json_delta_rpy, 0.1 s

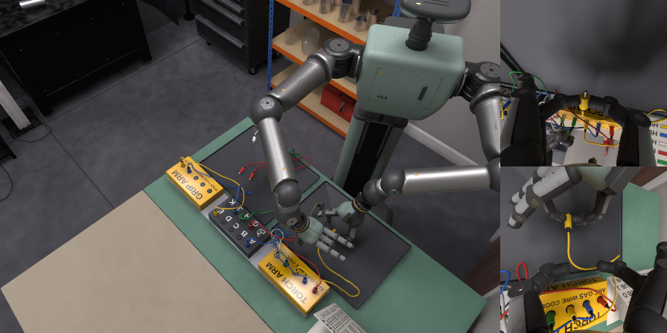R 606 -145 126, -16 53 -84, 40 81 43, 36, tips 0 -28 129, 23 102 129, 0 26 131, -23 103 129. L 533 -116 66, 30 -40 -86, 55 81 -19, 7, tips 0 14 128, 23 -83 144, 0 -10 131, -23 -81 144. Base. Camera 1177 -205 1271, -56 -18 -81, -29 96 -1

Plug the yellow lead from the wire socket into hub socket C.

{"right": {"position": {"x": -8.5, "y": 8.4, "z": -2.1}, "rotation": {"roll": -0.3, "pitch": 6.3, "yaw": -6.7}}, "left": {"position": {"x": 3.6, "y": 4.7, "z": 2.2}, "rotation": {"roll": -2.3, "pitch": -4.5, "yaw": -5.7}, "grip": 0.00, "thumb": {"thumb_x": 0.0, "thumb_y": -2.1, "thumb_z": -1.0}, "middle": {"middle_x": 0.0, "middle_y": 2.1, "middle_z": -2.0}, "ring": {"ring_x": 0.0, "ring_y": 1.5, "ring_z": 0.5}}}
